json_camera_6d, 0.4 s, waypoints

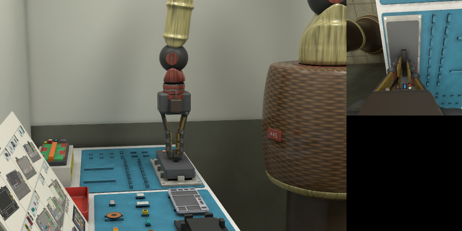R 3 108 1510, 0 98 18, -99 3 -16, 13. Base. Camera 1270, 0 -98 -18
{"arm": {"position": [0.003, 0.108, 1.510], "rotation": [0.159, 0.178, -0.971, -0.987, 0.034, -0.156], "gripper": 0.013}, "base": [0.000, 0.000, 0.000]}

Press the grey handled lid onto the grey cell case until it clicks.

{"arm": {"position": [0.003, 0.108, 1.510], "rotation": [0.160, 0.176, -0.971, -0.987, 0.036, -0.156], "gripper": 0.024}, "base": [0.000, 0.000, 0.000]}
